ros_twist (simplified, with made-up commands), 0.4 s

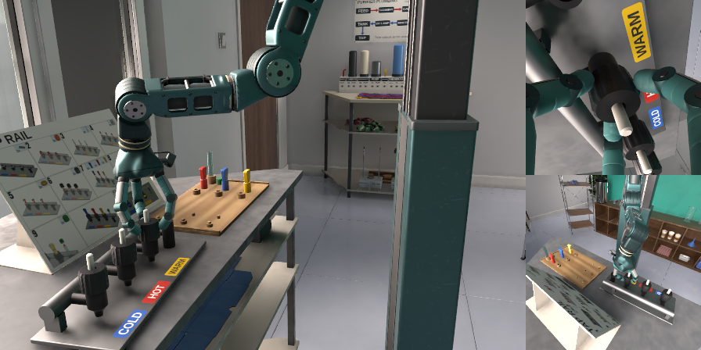R 423 162 97, -18 23 -96, -60 75 29, 41, tips 0 -28 153, 24 14 153, -26 15 153. Base. Camera 43 930 439, 18 -94 -29, -98 -18 -3

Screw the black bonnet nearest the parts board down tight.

twist: {linear: {x: -0.002, y: 0.001, z: 0.001}, angular: {x: 0.00, y: 0.00, z: -0.72}}
gripper: {position: 0.023}
thumb: {thumb_x: 0.000, thumb_y: 0.036, thumb_z: -0.015}
index: {index_x: -0.047, index_y: -0.026, index_z: -0.024}
middle: {middle_x: 0.046, middle_y: -0.026, middle_z: -0.025}
cmd_vel: {linear: {x: 0.000, y: 0.000}, angular: {z: 0.000}}
